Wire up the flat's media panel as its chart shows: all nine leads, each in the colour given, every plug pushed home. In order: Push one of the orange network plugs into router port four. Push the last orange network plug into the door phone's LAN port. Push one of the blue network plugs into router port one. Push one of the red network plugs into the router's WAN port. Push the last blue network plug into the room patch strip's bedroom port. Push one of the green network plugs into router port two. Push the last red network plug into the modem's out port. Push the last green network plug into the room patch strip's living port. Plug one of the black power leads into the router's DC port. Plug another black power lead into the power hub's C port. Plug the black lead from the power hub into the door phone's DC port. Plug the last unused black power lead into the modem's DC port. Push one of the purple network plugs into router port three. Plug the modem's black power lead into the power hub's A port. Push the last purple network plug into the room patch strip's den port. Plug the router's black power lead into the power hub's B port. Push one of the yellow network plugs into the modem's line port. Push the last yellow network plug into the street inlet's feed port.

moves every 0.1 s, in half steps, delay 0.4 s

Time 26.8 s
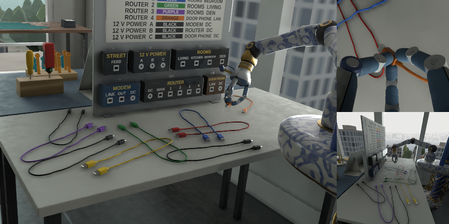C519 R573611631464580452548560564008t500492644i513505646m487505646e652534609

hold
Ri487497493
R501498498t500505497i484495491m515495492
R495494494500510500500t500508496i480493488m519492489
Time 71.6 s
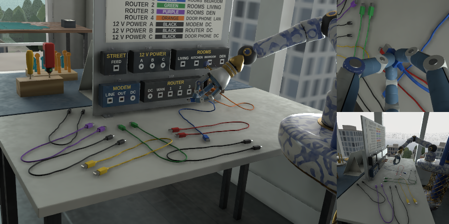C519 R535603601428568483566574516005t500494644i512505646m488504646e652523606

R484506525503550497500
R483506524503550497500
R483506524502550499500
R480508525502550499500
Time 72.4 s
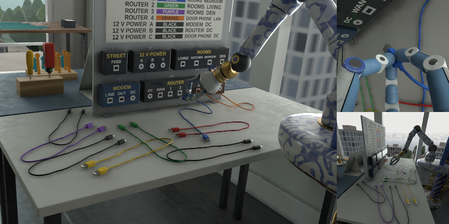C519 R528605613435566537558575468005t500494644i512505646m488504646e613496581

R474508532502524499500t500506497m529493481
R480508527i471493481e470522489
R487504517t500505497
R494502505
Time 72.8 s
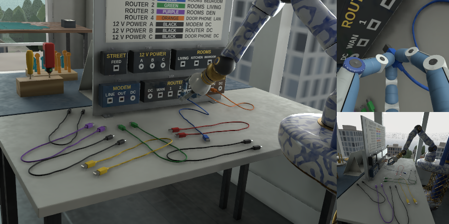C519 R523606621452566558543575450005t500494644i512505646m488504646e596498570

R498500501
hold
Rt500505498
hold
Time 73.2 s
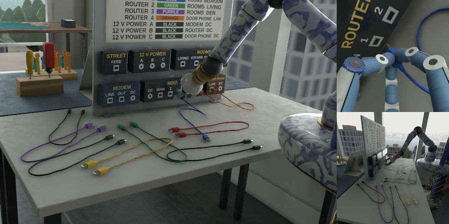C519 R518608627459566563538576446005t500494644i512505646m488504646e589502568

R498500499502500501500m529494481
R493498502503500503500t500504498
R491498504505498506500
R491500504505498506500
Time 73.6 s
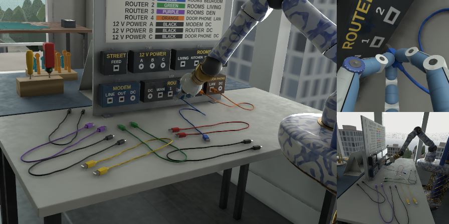C519 R518608627459565563538576447005t500494644i512505646m488504646e589503568

R492500506503500505500i471493480
R493498508m530494481
R495498511
R495500509
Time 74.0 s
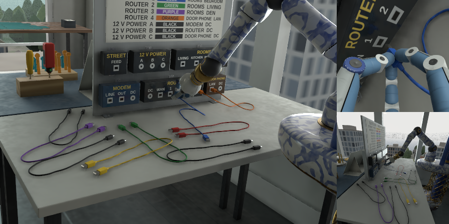C519 R517608628457563565536578448005t500494645i512505646m488504646e589503568

R493500508
R493500510i470493480m530494480
R495500509
R498500508
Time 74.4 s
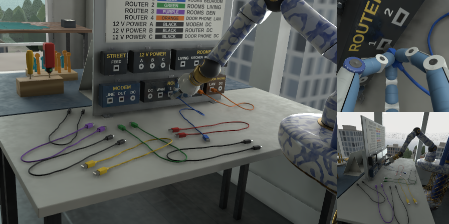C519 R515608630456561565535579449006t500494645i512505646m488505646e589505570

Rt500503499
hold
hold
hold
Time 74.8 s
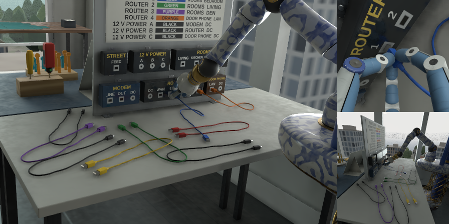C519 R514608631456561565535579449005t500494644i512506646m488505646e588506570

hold
R498500506t500506497i465489474m535490474
R497500510t500507496i465489472m536489472
R494500513i465489474m535490474
R493500517t500506497
R492502519t500505498
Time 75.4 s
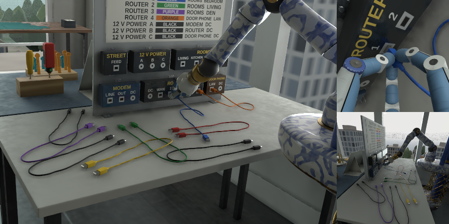C519 R514608631456561565535579449005t500494645i512505646m488505646e588506570

R490502520
R491502518i465489473m535490473
Rt500516488i471484478m529485478
hold
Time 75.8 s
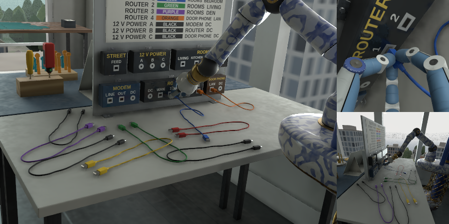C519 R513607632456562565535579449005t500495644i512506646m488505646e588506570

hold
hold
R498502506t500509495i481490489m519490489
R503502497t500501500i496498499m504498499
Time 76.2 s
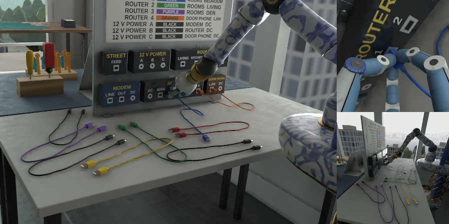C519 R513607633456562565535579449004t500497643i512506646m488506646e588507571

R505502497t500499500i500501500m500501500
R502502499t500499499i501501499m499501499
R503502497t500499499i501502499m499502499
R507498492t500498499i501502499
R515486477500498500500t500489501i506505500m495505500
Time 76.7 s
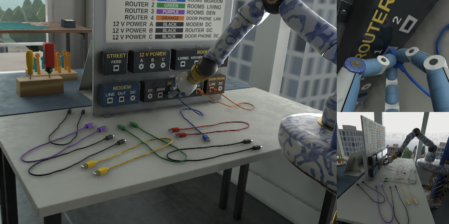C519 R513607633456561565535579449005t500496643i513505646m487505646e588506571

R523474465500492500500t500485502i507505500m493507500
R527468450498474499500t500488503i505503501m495504501
R528470439497456497500t500494502i501501501m499501501
R524476440497446497500
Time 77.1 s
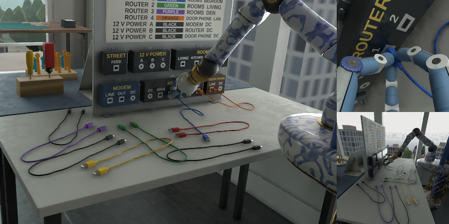C519 R514607632456561565535579449011t500493643i515507646m484507646e588506571

R516486444495444496500t500499501i499500500
R511494447495446496500e583500559
R509496448497446497500t500499500
R506498450496444499500
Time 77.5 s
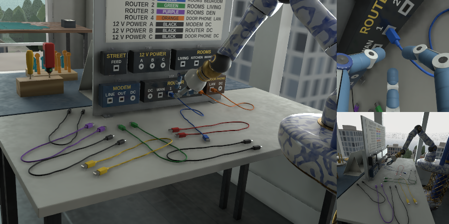C519 R519601621445562556544578456030t500479646i520511646m479512647e598496571

R504504451496444499500
R501508452499444498500
R499510452499446498500
R499516452499446498500
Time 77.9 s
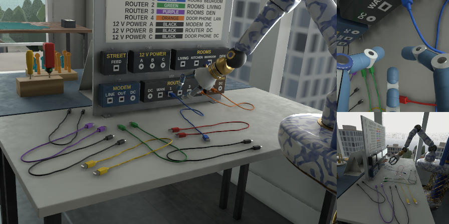C519 R522600608430566529561575476029t500478647i519511646m480511647e615495581

R496526455499446498500
R489538466501452498500
R483546478501460498500
R483542487501474498500
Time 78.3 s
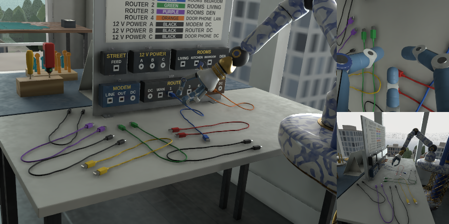C519 R523602596427569498569573502029t500477646i519511646m480511647e628504595

R489534495500488500500
R495518496
R499504498498498499500
R500500500
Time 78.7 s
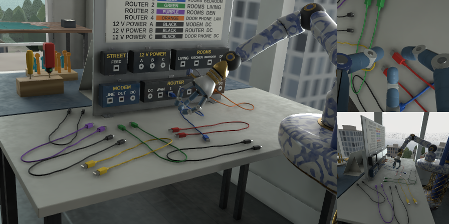C519 R521610587434571473565571527029t500477646i519511646m480511647e631523606

hold
R501500498
R500504492
R501510484502502501500
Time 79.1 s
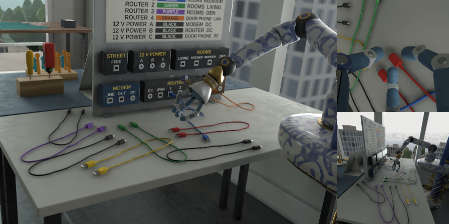C519 R519615586437571469564571531029t500477646i519511646m480511647e629529607

R499520475502504501500
R501526469
R501528475
R501526484
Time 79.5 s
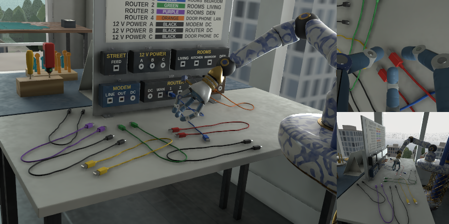C519 R519616585437571468564571531029t500477646i519511646m480511647e629529607

R500520492
R501514498
R500512500
R500510500
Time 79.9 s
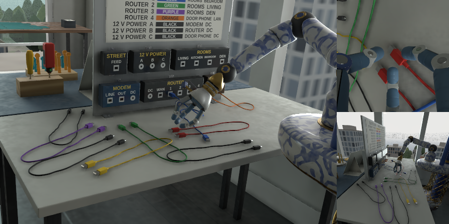C519 R519621579436571470564571530029t500477646i519511646m480511647e625528606

Rm500501500
hold
hold
R499504502t500504500i496499500m504500500
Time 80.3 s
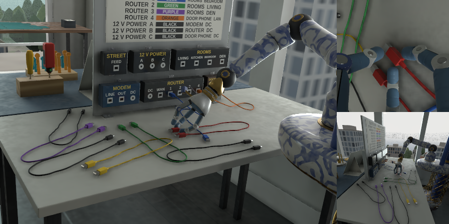C519 R519625578436571470564571530029t500477646i519511646m481511647e624531607

R499506502
Rt500504501i496499501m504500501
R500504500t500504500i497500501m504500501
R500504500t500505500i496499501m504500501
Rt500506499i496499500m505500500
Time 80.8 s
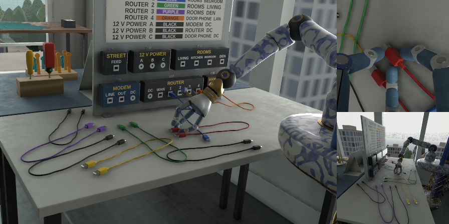C519 R519625579436571470564571530024t500479646i518509646m482508646e624531607

R498504499t500505500i500502500m501502500
Rt500505500
Rt500504500m500503500
R500500500t500501500i499502500m501502500
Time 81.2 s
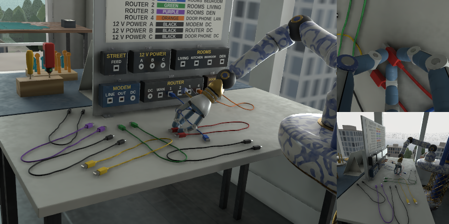C519 R519626579436571470564571530015t500485647i514506647m486506647e624531607

R500488500t500502498i494499498m506499498
R502470501t500506496i489496495m511496495
R505448504t500508495i487494493m513494493e520468495
R508434509t500506497e531462494
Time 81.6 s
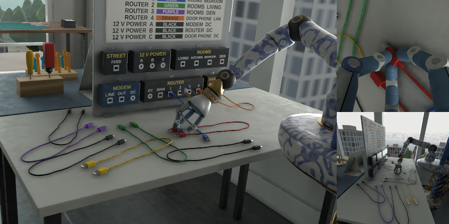C519 R519626579436571470564571530011t500490647i515506646m486506646e623531607

R515440513m513495494e535468496
R518454516e536478498
R514468515m513496494e529488500
R511478512i487496494e520496502
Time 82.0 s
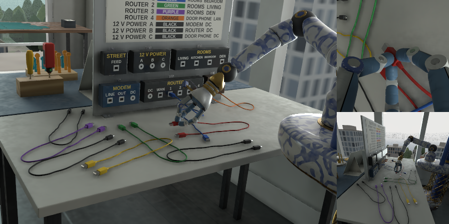C519 R520617579436571470564571530007t500493644i513506646m487505646e626527606

hold
R501498502
Rt500504498m513496493
hold
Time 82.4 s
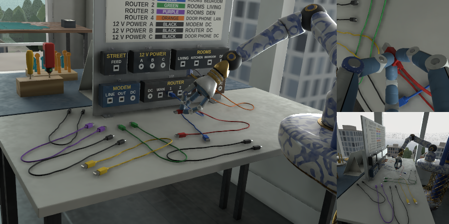C519 R523608582436571471564571530007t500493644i513506645m487505646e633521605

R502496501500502500500t500506497i484495492m516495491
R506486508500512500500t500512493i477490486m523491485
R510478517499522502500i476490485m524490485
R506478531499534504500t500512493m524490484
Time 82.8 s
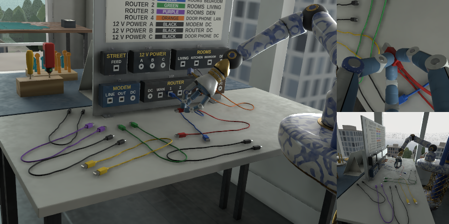C519 R524607583436571470564571530007t500493644i513506646m487505646e634521605

R497484541499546504500i476490485
R489492538499550502500
R486500535499550502500m525491484
R484504535501552502500t500510494
